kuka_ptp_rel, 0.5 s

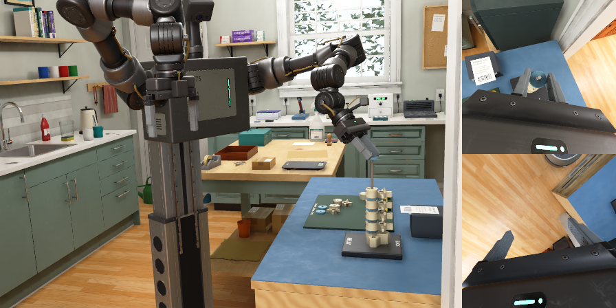R joints -32 138 34 104 -70 36 138, 481 -413 430, 0 0 -100, 0 100 0, 110. L joints 106 23 -114 108 -63 -37 -7, 646 170 292, 71 1 -71, 2 -100 1, 33. Torso joints 915. Base. Camera 1450 -1097 577, -74 65 -18, 67 74 -5

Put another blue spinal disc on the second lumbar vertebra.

R: PTP_REL {A1 -0.04, A2 0.02, A3 0.00, A4 -0.05, A5 0.01, A6 0.01, A7 -0.02}
L: PTP_REL {A1 -7.27, A2 -0.38, A3 -2.07, A4 -3.09, A5 5.81, A6 -6.17, A7 -4.36}
L: GRIP(22.9)
